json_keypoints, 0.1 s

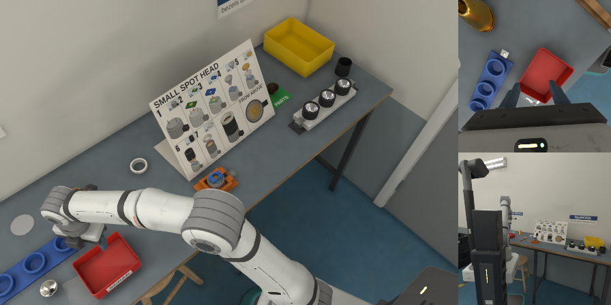R 623 98 129, 0 0 -100, -97 -26 0, 60. Base. Camera 134 287 1120, 24 -51 -83, -90 -43 1
{"arm": {"points": [622.8, 97.8, 248.8, 661.7, 108.1, 128.9, 584.5, 87.2, 128.8]}, "base": [0.0, 0.0, 0.000]}

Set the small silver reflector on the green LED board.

{"arm": {"points": [651.0, 154.6, 248.3, 689.7, 169.3, 128.7, 615.1, 140.5, 127.8]}, "base": [-0.2, 0.0, 0.000]}
